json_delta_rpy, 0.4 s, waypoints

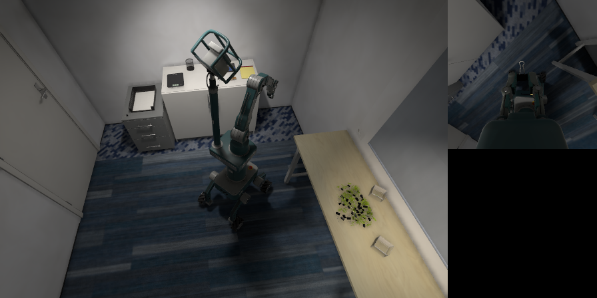R 564 67 940, 32 4 -95, 12 -99 0, 18. Base. Camera -828 -575 2236, 44 38 -81, 63 -78 -2

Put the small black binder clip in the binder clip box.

{"arm": {"rotation": {"roll": -0.1, "pitch": 0.0, "yaw": 0.0}, "grip": 0.00}, "base": {"forward": -56.9, "left": -63.6, "turn_left": -11.8}}
